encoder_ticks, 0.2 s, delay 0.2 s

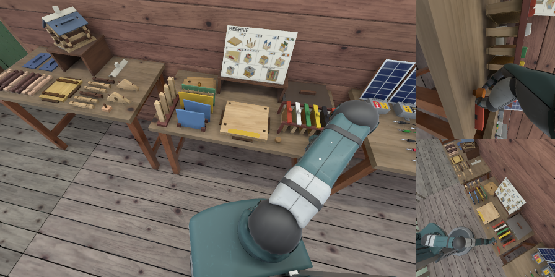R joints 53 67 97 -40 -57, 432 -523 27, -11 -69 -71, 98 -18 3, 11, tips 16 29 124, 16 66 125, 6 45 63. Torso joints 689. Base. Head -9 55. Camera 11 162 870, 56 -9 -82, -16 -99 0
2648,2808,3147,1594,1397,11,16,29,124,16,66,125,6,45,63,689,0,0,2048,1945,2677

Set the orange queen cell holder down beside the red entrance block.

2648,2808,3146,1595,1397,22,16,19,125,16,75,126,6,44,66,689,0,0,2048,1945,2677
